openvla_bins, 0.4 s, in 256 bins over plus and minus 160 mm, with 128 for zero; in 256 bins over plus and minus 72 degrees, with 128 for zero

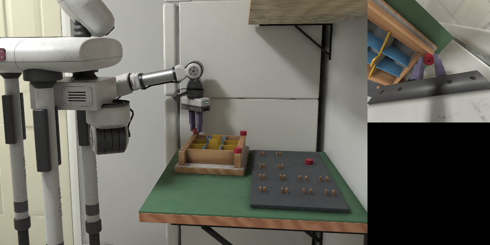R 47 23 1699, 3 97 23, -67 -15 72, 24. Base. Camera 1303, -1 -98 -18

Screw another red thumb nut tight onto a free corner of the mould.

128 128 128 129 171 138 91 128 128 128
